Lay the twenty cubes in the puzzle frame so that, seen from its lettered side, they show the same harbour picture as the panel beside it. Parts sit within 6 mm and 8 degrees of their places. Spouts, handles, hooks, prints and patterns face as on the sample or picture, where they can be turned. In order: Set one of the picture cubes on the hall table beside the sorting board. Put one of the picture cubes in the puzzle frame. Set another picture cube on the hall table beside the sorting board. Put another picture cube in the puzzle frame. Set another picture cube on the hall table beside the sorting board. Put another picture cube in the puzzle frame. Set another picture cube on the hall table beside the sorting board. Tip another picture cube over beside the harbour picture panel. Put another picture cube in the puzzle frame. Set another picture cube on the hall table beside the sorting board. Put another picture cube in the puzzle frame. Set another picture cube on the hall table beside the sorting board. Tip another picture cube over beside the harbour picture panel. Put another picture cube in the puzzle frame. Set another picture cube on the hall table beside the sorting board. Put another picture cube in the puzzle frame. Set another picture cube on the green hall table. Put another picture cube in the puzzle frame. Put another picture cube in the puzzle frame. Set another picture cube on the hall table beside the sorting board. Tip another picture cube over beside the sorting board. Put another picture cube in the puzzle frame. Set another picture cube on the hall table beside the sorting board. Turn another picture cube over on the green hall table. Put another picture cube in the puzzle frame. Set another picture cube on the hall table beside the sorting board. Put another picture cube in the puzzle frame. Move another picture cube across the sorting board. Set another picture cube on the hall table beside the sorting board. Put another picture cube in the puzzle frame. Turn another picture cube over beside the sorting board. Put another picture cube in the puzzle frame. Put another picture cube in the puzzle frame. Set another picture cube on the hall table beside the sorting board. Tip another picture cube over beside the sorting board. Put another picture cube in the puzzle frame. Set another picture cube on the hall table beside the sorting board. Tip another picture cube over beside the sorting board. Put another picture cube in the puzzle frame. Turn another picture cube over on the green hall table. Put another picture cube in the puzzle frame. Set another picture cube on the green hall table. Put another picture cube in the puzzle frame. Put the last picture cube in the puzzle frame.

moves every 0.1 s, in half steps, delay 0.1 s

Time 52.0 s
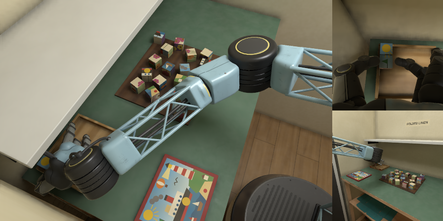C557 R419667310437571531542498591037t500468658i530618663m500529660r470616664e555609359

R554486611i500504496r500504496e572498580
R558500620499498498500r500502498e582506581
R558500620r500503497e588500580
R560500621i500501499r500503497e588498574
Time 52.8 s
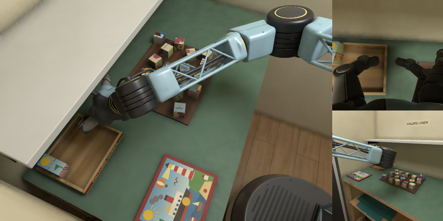C557 R440663355438572530541498591040t500467658i530624657m500530660r470624658e586607389

R558498620499498498500e588490547
R559500618e587490543
R558498622e584488538
R558500620499500498500e580482535
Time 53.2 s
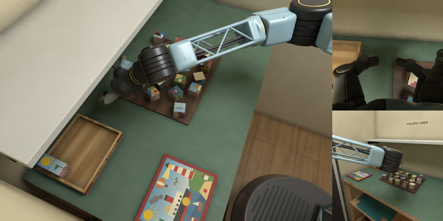C557 R452663379438573528540498592040t500467658i530624657m500530660r470625657e604605399

R558498620499498496500e577482530
R559500618
R559500618
R560500621500500498500e567482520
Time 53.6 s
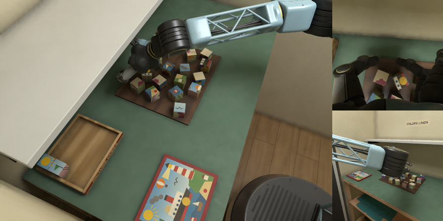C557 R463663403439575527539498592040t500467658i530624657m500530660r470625657e619602405

R560498621e562484516
R558498620499500498500e556484513
R559498618499498498500e549482511
R558498620e547482509
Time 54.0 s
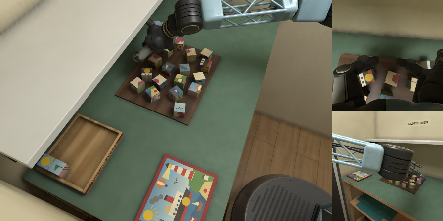C557 R475663427440575527538498592040t500467658i530624657m500530660r470625657e632599409

R559500618
R556504614500500498500
R550510602
R536520574
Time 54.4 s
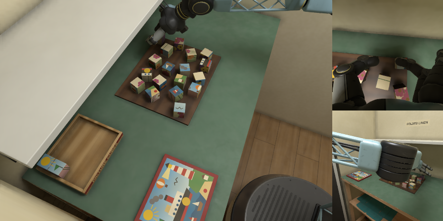C557 R487663451441576526537498593040t500467658i530624657m500530660r470625657e640595410

R522530540
R507524514500500500500
hold
hold
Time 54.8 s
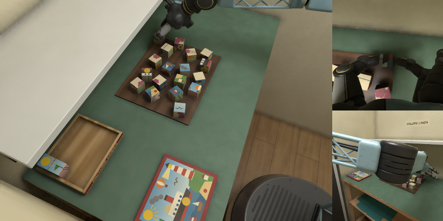C557 R492668462441577525537498593040t500467658i530624657m500530660r470625657e642595410

hold
hold
hold
hold
R497510497
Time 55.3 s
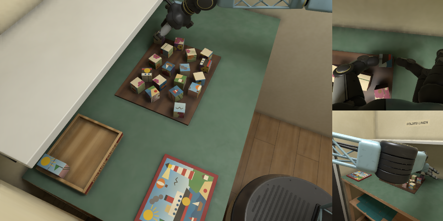C557 R492668462441576526537498593040t500467658i530624657m500530660r470625657e642595410

R495520497
R495526497
R498522500t500502500m500498500
R502514500t500506500m500495500
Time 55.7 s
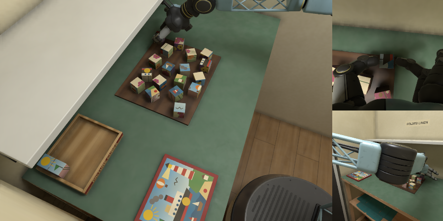C557 R491671461441576525537498593040t500467658i530624657m500530660r470625657e641597410

R502508500
Rm500496500
Rt500499500m500499499
Rt500500499i500496504m500497498r500496503
R500500500i500494505r500494505
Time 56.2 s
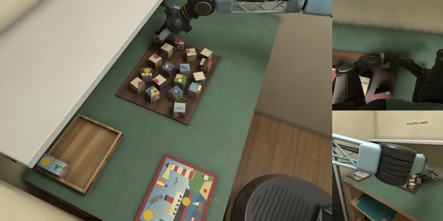C557 R491673461441576525537498593032t500471658i530624657m500527660r470625657e641598410

R500498500i500493506m500497499r500493506
R500496500t500501500i500492506r500492506
R500494500i500492506r500492506
R500490500t500502500
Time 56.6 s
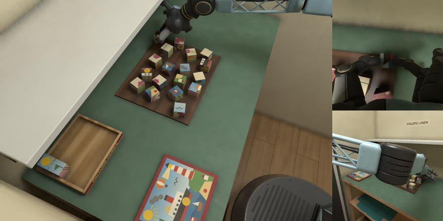C557 R491673461441576525537498593032t500470657i530618663m500526659r470618663e641597410

R500478500i500496503r500496503
R501462494e505484505
R506444473500498500500t500502499i500498501m500497500e521474507
R513436445500494500500e535468508
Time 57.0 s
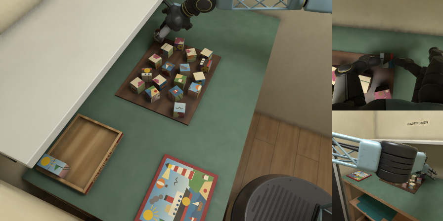C557 R491669461441576526537498593032t500470658i530612667m500526660r470611667e641595410

R523452411500488498500e546474507
R530482382499486498500e559492501
R533500366498484500500e558504499
R534502364498484500500e556508497
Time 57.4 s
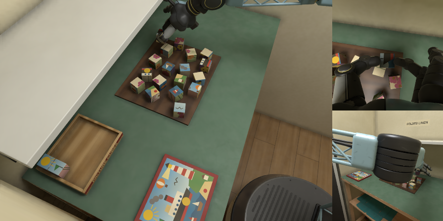C557 R494660448440577523533497594032t500470658i530610668m500526660r470611668e650591412

R534504362498482500500e550510495
R534506362498482500500
R534506362498482500500
R534504362498484500500e530512495
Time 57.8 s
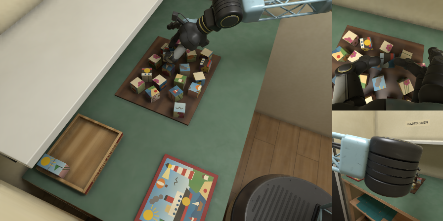C557 R502660418438577516521497598032t500470658i530610668m500526661r470611668e661593411

R532504362498484500500e524518493
R532504362498482500500e518518494
R534504364498482500500e512514494
R534506362499482498500e507518496
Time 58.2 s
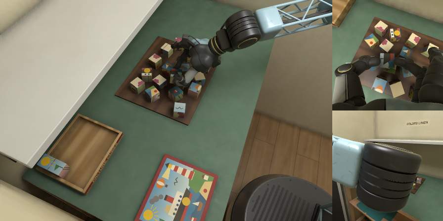C557 R509660391436576509511497599032t500470658i530610668m500526661r470611668e666596410

R534504362498484500500
R534504364498484500500
R534504364500484500500
R531508368500484498500
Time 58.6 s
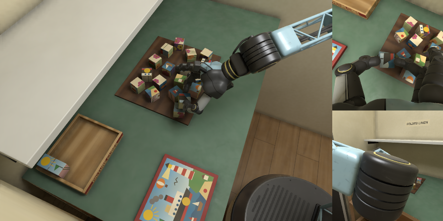C557 R516661363436576502500498600032t500470658i530610668m500526661r470611668e667601408

R527528383499486498500
R521550408498488500500
R514560448498492500500
R505554481e497518495
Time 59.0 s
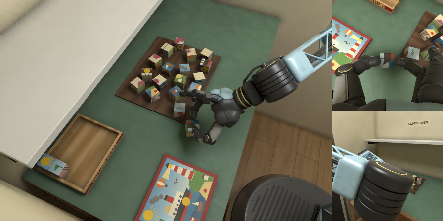C557 R522666340436577496491498600032t500470658i530610668m500526661r470611668e663609406

R500538500e498498501
R500522502e499494504
hold
hold
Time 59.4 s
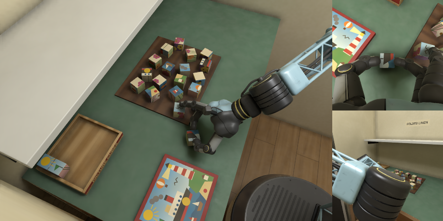C557 R523674338436577495489498599032t500470658i530610668m500526660r470611668e663611406

hold
R500500500
hold
hold
